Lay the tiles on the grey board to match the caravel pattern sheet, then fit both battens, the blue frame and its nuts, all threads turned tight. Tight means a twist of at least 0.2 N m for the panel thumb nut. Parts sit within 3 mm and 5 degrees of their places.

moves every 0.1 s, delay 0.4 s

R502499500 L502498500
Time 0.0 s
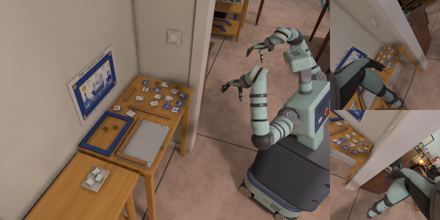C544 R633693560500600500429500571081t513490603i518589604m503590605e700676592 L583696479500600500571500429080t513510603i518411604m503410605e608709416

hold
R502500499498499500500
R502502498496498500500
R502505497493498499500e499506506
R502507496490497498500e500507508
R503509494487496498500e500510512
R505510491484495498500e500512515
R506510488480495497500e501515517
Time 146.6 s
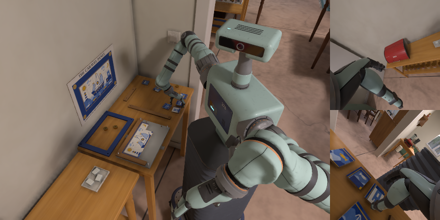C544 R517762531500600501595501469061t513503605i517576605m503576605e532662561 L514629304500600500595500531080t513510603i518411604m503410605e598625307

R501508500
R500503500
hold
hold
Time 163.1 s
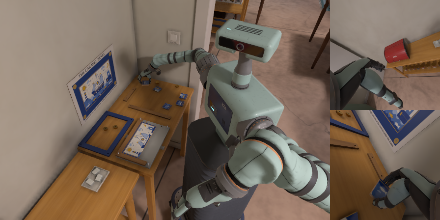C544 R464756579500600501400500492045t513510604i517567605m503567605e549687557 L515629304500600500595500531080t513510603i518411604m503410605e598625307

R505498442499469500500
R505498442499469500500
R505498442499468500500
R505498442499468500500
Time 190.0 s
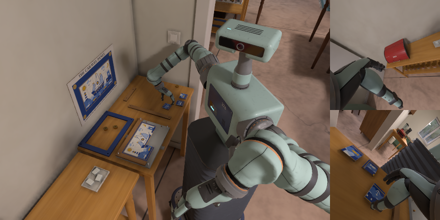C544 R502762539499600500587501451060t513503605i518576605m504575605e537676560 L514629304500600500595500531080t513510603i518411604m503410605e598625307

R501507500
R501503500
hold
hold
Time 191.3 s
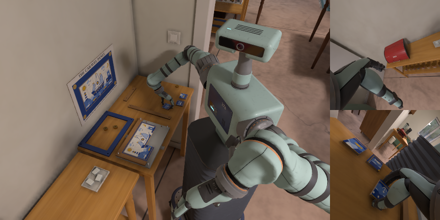C544 R502770539500600500587500451049t513507605i518569605m504569605e536683558 L514629304500600500595500531080t513510603i518411604m503410605e598625307

Rt501521497i500487498m500494499
R500492500t501522497i500485498m500492499
R500479500
R500472497
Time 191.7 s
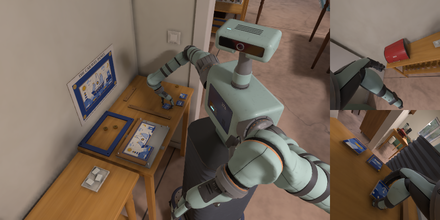C544 R502770539500600500587500451047t513508605i518567605m504567605e536683558 L514629304500600500595500531080t513510603i518411604m503410605e598625307

R500471492t502522496
R497477482499499500500
R494486468499498500500
R491493456500498500500
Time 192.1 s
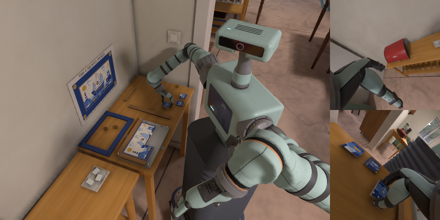C544 R502764538500600500587500451045t513509605i518566605m504567605e536680559 L514629304500600500595500531080t513510603i518411604m503410605e598625307

R489497447500498500500
R488498443499498500500e478528487
R488498441499497500500
R489498441499497500500
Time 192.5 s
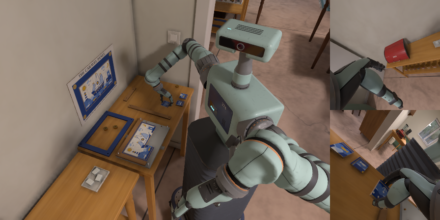C544 R500757528500600500588500453045t513509605i518566606m504567605e534673560 L515629304500600500595500531080t513510603i518411604m503410605e598625307

R489498442499498500500
R489498442499498500500
R489498442499497500500
R488499442
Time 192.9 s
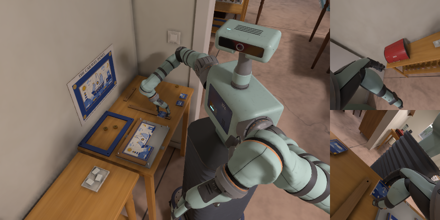C544 R494756503500600501590500457045t513509605i518566606m504567605e524684554 L514629304500600500595500531080t513510603i518411604m503410605e598625307

R489500443499498500500e472524459
R492500453499498501500e479520463
R495502471
R498504486499499500500
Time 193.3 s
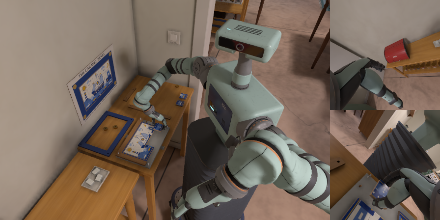C544 R490756480500600500592500460045t513509605i518566606m504567605e510695542 L514629304500600500595500531080t513510603i518411604m503410605e598625307

R500506495
R500505500500500501500
hold
R501499501
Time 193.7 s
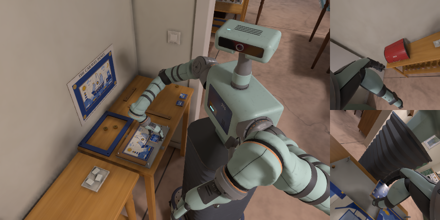C544 R485758459500600500593500462045t513509605i518566606m504567605e500703527 L514629303500600500595500531080t513510603i518411604m503410605e598625307

R501499501
hold
hold
hold
hold
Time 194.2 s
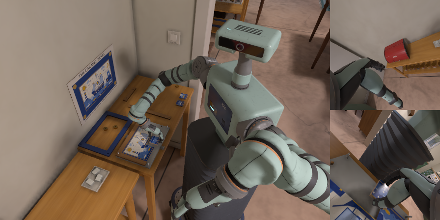C544 R485760459500600500593500463045t513509605i518566606m504567605e499705525 L514629303500600500595500531080t513510603i518411604m503410605e598625307

hold
R502505501500501500500
R503512501
R502513501
R501512501
R501508500
R500504499
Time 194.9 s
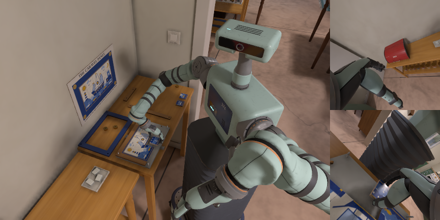C544 R485762459500600500593500462045t513509605i518566606m504567605e500706525 L514629303500600500595500531080t513510603i518411604m503410605e598625306

R500502498
R500500498
hold
R500500500
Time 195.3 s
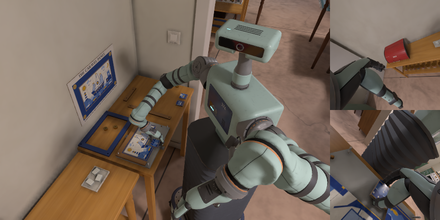C544 R486767459500600500593500462045t513509605i518566606m504567605e502708524 L514629303500600500595500531080t513510603i518411604m503410605e598625307

Rt500522496m500492498
hold
Rt500516498i499489498m500494499
Rt500506500i500496500m500498500
Rt501500500i500501500m500501500
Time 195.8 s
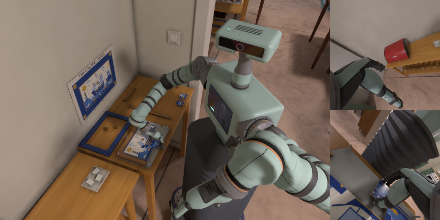C544 R485767458500600500593500462045t513509605i518566606m504567605e502709523 L514629303500600500595500531080t513510603i518411604m503410605e598625307

Rt501499500i500502500m500502500
Rt500499500i500502500m500502500
Rt500498500i500503500m500503500
Rt500496500i500506500m500506500
Rt500497500m500506500
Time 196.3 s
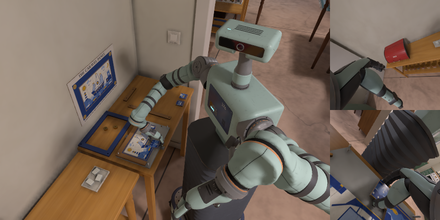C544 R485767458500600500593500462047t513508605i518566606m504567605e501709523 L514629303500600500595500531080t513510603i518411604m503410605e598625307

Rm500506501
Rt499500500m500502500
R500499501500500501500m500499500
R501497500502500505500
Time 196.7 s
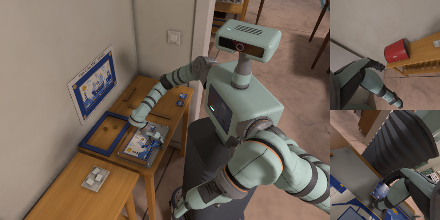C544 R485767458500600500593500462054t513504605i518572606m504571605e501709523 L514629303500600500595500531080t513510603i518411604m503410605e598625307

R503494500504500510500t500501500
R502494501504500513500
R500495501504500512500
R494497503503500507500
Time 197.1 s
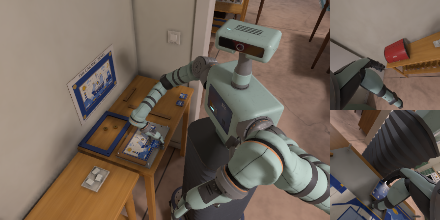C544 R485767458498600501593502462057t512504605i518573605m504574605e502709523 L514629303500600500595500531080t513510603i518411604m503410605e598625307

R489498505
R488499505
R490499504
hold
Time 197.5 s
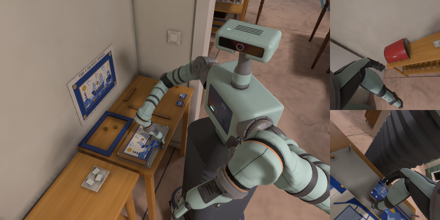C544 R485765458481598507591520463056t512505605i518573605m504573605e502708525 L515629303500600500595500531080t513510603i518411604m503410605e598625307

hold
R501498501
hold
hold
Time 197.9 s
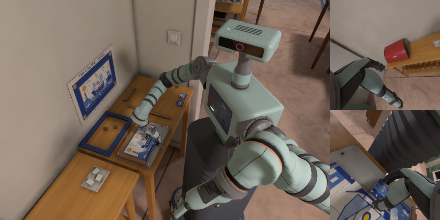C544 R480765460481598508591520463056t512505605i518573605m504573605e501707524 L514629303500600500595500531080t513510603i518411604m503410605e598625307

Re495494501
Re487484503
Re484479504
Re486482502
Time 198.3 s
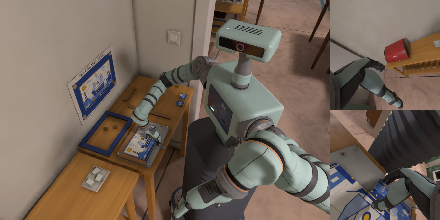C544 R480765460481598508591520463056t512505605i518573605m504573605e501707525 L514629303500600500595500531080t513510603i518411604m503410605e598625306

hold
hold
R502499500t500498500i499502500m500502500
R504498499
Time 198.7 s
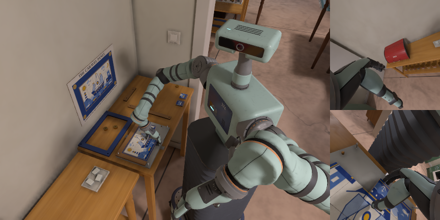C544 R480765460481598508591521463056t512505605i518574605m504573605e496701526 L514629303500600500595500531080t513510603i518411604m503410605e598625307

R503491499498500495500i500502500
R500483501496500489500
R500481505495500488500
R503484510496500490500
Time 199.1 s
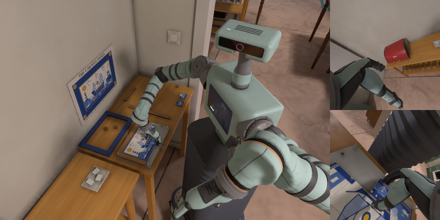C544 R480765460481598508591521463057t512505605i518574605m504574605e495699526 L514629303500600500595500531080t513510603i518411604m503410605e598625307

R510489523497500494500
R517493537498500496500
R523496547
R525498552
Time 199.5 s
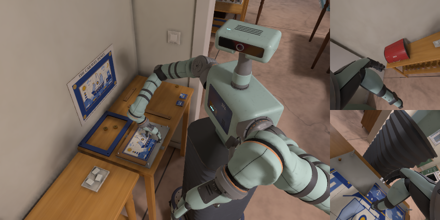C544 R481759461495600502592506462060t512503605i518576605m504575605e493696527 L514629303500600500595500531080t513510603i518411604m503410605e598625307

R525500553
R525500553
R525499552
R525499552
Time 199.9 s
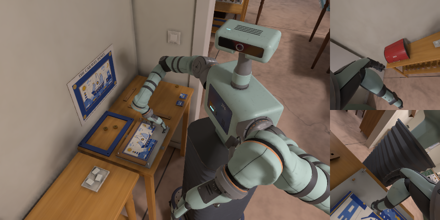C544 R489756477499600499593500462060t512503605i518576605m504575605e501689539 L514629303500600500595500531080t513510603i518411604m503410605e598626306

R525499552
R526499552501499499500
R526499552
R525499552500499500500
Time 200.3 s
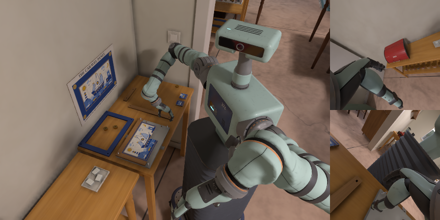C544 R500757500499600499593500462060t512503605i518576605m504575605e514676553 L514629304500600500595500531080t513510603i518411604m503410605e598625307

R525499552
R525499552
R525499553
R525499552
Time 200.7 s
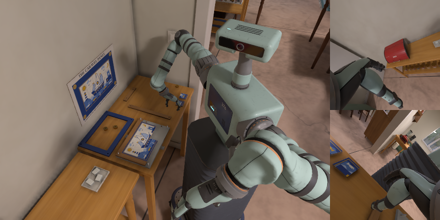C544 R511757523500600500593500463060t512503605i518576605m504575605e523659558 L514629304500600500595500531080t513510603i518411604m503410605e598625307

R524500551
R523501548501499500500
R517503534
R510505518
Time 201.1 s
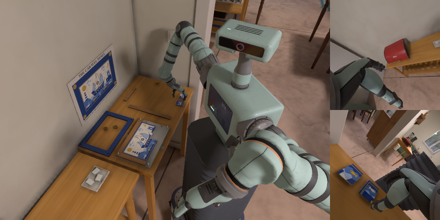C544 R522757546500600499593500463060t512503605i518576605m504575605e525647557 L514629304500600500595500531080t513510603i518411604m503410605e598625307

R504508507
R501509501
R500505499
R500501499
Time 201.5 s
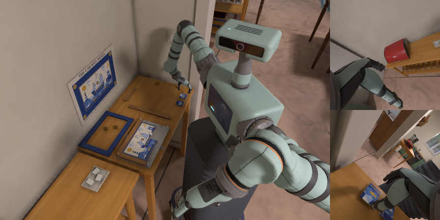C544 R531759564500600499593500464060t512503605i518576605m504575605e526646557 L515629304500600500595500531080t513510603i518411604m503410605e598625307

hold
hold
hold
hold
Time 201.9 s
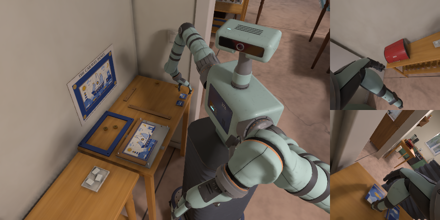C544 R531762565500600500593500464060t512503605i518576605m504575605e529650559 L514629304500600500595500531080t513510603i518411604m503410605e598625307

hold
R500498499
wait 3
R499505500
R499512500500499500500
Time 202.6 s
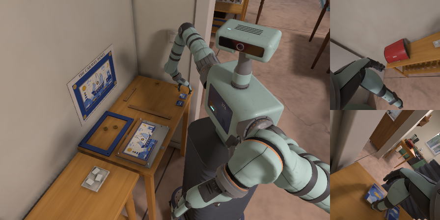C544 R531762564500600500593500464060t512503605i518576605m504575605e528650559 L514629304500600500595500531080t513510603i518411604m503410605e598625307

R499514499
R500513499500500500500
R501510499
R501507500
R500503500
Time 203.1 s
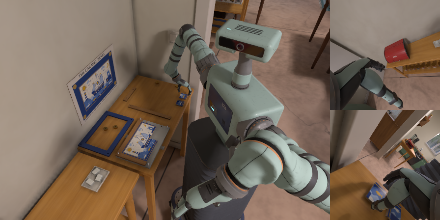C544 R531765564500600500593500464060t512503605i518576605m504575605e530653560 L514629304500600500595500531080t513510603i518411604m503410605e598625307

R500500500
hold
hold
Rt500504500i500496500m500495500
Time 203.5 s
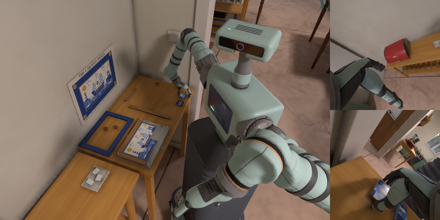C544 R531770564500600499593500464060t512503605i518576605m504575605e532659561 L514629304500600500595500531080t513510603i518411604m503410605e598625307

hold
Rt500504500i500495500m500495500
Rt500504500i500495500m500495500
Rt500504500i500495500m500495500
Rt500504500i500495500m500495500
Rt500499500i500499500m499500500
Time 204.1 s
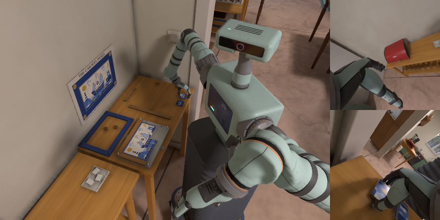C544 R531770564500600500593500464054t512506605i518573605m504572605e532659561 L515629304500600500595500531080t513510603i518411604m503410605e598625307

Rt501508500i500496500m500498500
Rt501516498i500491499m500496499
Rt501522497i499487498m500493499
R500492500
R500480500t501521496i499485497m500491498
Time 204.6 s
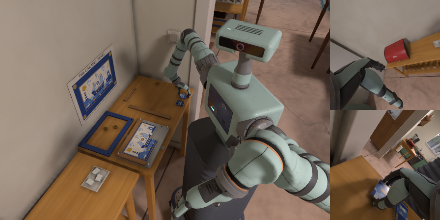C544 R531770564500600500593500464048t512507605i518568606m503568605e532659561 L515629304500600500595500531080t513510603i518411604m503410605e598625307

R499473498
R498471494i500486498
R494476484
R489485472
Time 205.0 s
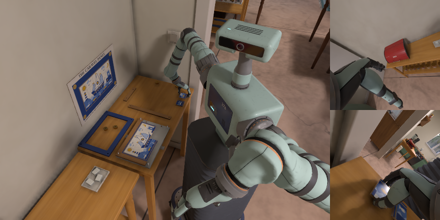C544 R531768565500600500593500464045t512510605i517567605m503568605e532658560 L514629304500600500595500531080t513510603i518411604m503410605e598625307

R484492461
R480496453
R478498449
R478499447
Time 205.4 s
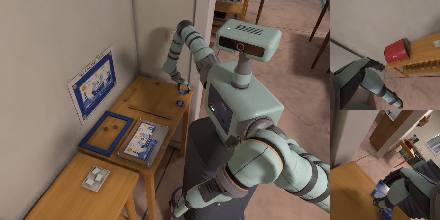C544 R529758561500600500593500464045t512510604i518567605m503567605e526645557 L515629304500600500595500531080t513510603i518411604m503410605e598625307

R478499447499501500500
R478499447
R478499447
R478499447
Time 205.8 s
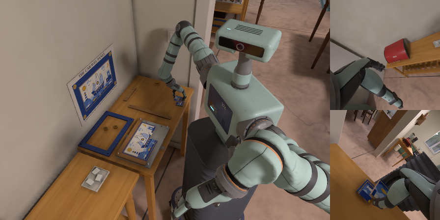C544 R520756539500600500594500465045t512510604i518567605m503567605e524646557 L514629304500600500595500531080t513510603i518411604m503410605e598625307

R478499447
R478499448500501500500
R478498448
R478498447
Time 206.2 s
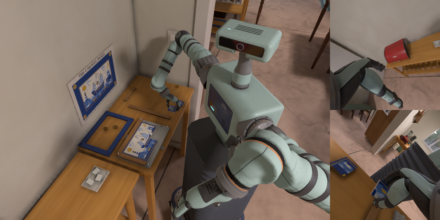C544 R511756518500600500593500464045t513510604i518567605m503567605e524660558 L514629304500600500595500531080t513510603i518411604m503410605e598625307

R479499448
R479500449
R483501459
R490502475
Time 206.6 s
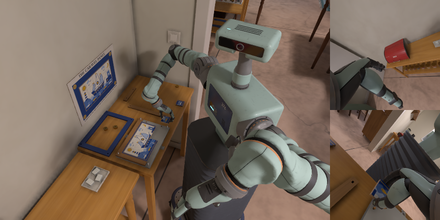C544 R499756492500600500593500463045t513510604i518567605m503567605e514679552 L514629304500600500595500531080t513510603i518411604m503410605e598625307

R497503489
R500505497
R501505500
hold
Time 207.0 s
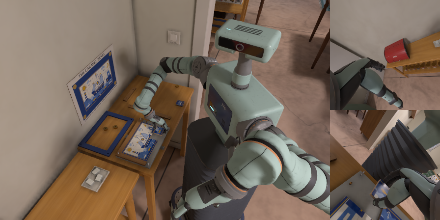C544 R490757472501600500593499463045t512510604i518567605m503567605e502691539 L514629303500600500595500531080t513510603i518411604m503410605e598625307

R500500501
hold
hold
hold
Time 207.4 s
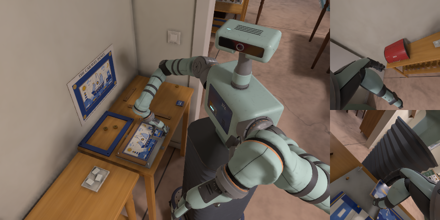C544 R490760470500600500593500463045t513510604i518567605m503567605e500694536 L514629304500600500595500531080t513510603i518411604m503410605e598626306

hold
R502499501
Rt500522497
hold
hold
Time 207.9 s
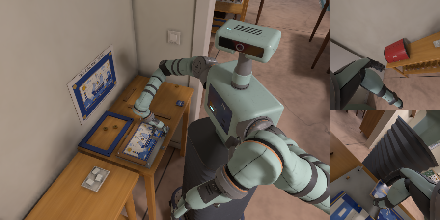C544 R490760470500600500593500463045t513510604i518567605m503567605e501694536 L514629303500600500595500531080t513510603i518411604m503410605e598625307

R500505501500498500500
R500511501500497500500
R501512500
R501512500
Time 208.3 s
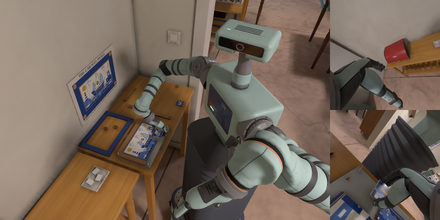C544 R490760471500600500593500463045t511510605i518567605m503567605e501694536 L514629303500600500595500531080t513510603i518411604m503410605e598625307

R501509500
R500504499
R500501498
R499500498
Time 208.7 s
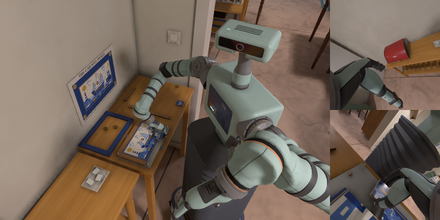C544 R490765471501600500594499466045t511510605i518567605m503567605e501697535 L514629303500600500595500531080t513510603i518411604m503410605e598625307

hold
R500499499
hold
hold
